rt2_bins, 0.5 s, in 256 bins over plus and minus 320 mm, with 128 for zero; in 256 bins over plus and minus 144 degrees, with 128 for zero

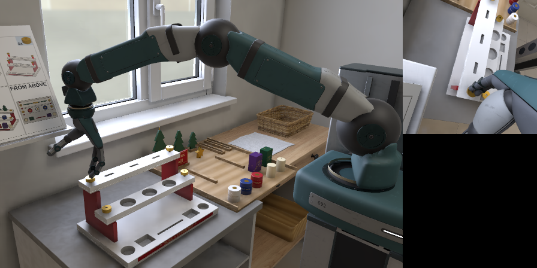R 363 -619 1031, 54 -27 -80, -71 36 -60, 96, tips 15 -12 123, 24 106 124, 6 108 125. Base. Camera 763 197 1439, -70 -63 -35, -68 73 3

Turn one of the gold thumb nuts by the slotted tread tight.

0 129 141 132 128 128 167 0 128 128 128 128 128 128 129 123 129 128 128 128
